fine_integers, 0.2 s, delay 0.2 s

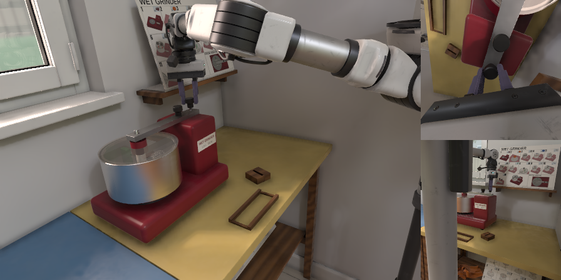R 793 -173 278, 0 0 -100, 98 20 0, 29. Base. Camera 447 638 498, 31 -87 -38, -95 -30 -8
79263,-17282,27807,19869,24280,22,2864,0,0,0

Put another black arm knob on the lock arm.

79322,-17262,27143,19865,24275,25,1748,4,-3,-1
